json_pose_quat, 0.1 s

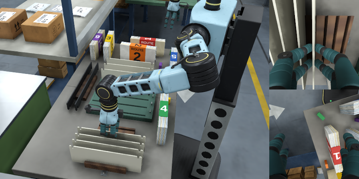R 312 -343 182, 0 0 -100, 0 100 0, 112, tips 19 -66 131, 19 66 131, -19 66 131, -19 -66 131. L 259 533 79, -1 0 -100, 26 -97 0, 0, tips 19 6 131, 19 -8 131, -19 -8 131, -19 6 131. Base. Camera -83 1088 811, 32 -71 -62, -91 -42 2
{"right": {"position": [0.312, -0.343, 0.182], "rotation": [0.001, 0.000, -1.000, 0.001], "gripper": 0.112, "thumb": [0.019, -0.066, 0.131], "index": [0.019, 0.066, 0.131], "middle": [-0.019, 0.066, 0.131], "ring": [-0.019, -0.066, 0.131]}, "left": {"position": [0.259, 0.533, 0.079], "rotation": [0.002, -0.991, -0.132, 0.002], "gripper": 0.000, "thumb": [0.019, 0.006, 0.131], "index": [0.019, -0.008, 0.131], "middle": [-0.019, -0.008, 0.131], "ring": [-0.019, 0.006, 0.131]}, "base": [0.000, 0.000, 0.000]}

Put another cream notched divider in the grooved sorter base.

{"left": {"position": [0.264, 0.516, 0.104], "thumb": [0.019, -0.008, 0.123], "index": [0.019, 0.014, 0.119], "middle": [-0.019, 0.014, 0.118], "ring": [-0.019, -0.014, 0.119]}}
